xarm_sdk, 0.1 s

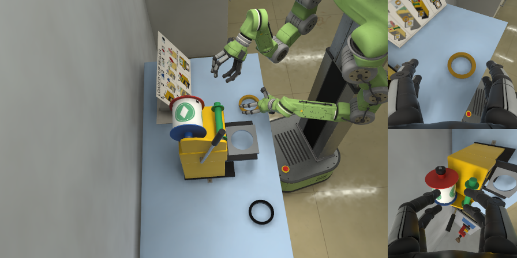R 511 -30 495, 67 28 -68, -74 19 -65, 44, tips 18 -30 146, 18 30 147, -18 30 147, -18 -30 147. L 321 -61 141, 25 -67 -69, -96 -28 -7, 126, tips 18 74 147, 18 -74 147, -18 -74 147, -18 74 147. Base. Camera 810 811 1667, -9 -48 -87, -95 30 -7
right.set_servo_cartesian([511.2, -29.7, 494.5, -136.5, 19.6, -86.8])
right.set_gripper_position(298)
right.move_thumb(18.2, -29.8, 146.2)
right.move_index(18.4, 30.4, 146.6)
right.move_middle(-18.4, 30.3, 147.0)
right.move_ring(-18.4, -30.5, 146.9)
left.set_servo_cartesian([321.3, -60.6, 141.4, -173.9, -45.7, -78.0])
left.set_gripper_position(850)
left.move_thumb(18.4, 74.0, 146.6)
left.move_index(18.4, -74.1, 146.6)
left.move_middle(-18.4, -74.0, 146.6)
left.move_ring(-18.4, 74.0, 146.6)
base.move(0.0, 0.0, 0.0)

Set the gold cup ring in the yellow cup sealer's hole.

right.set_servo_cartesian([511.4, -29.9, 494.5, -136.5, 19.6, -86.8])
right.set_gripper_position(297)
right.move_thumb(18.2, -29.3, 145.5)
right.move_middle(-18.4, 30.3, 147.1)
right.move_ring(-18.4, -30.4, 147.0)
left.set_servo_cartesian([303.9, -73.2, 100.8, -177.7, -51.9, -73.7])
left.move_middle(-18.4, -74.1, 146.5)
base.move(-0.1, -0.1, 0.0)
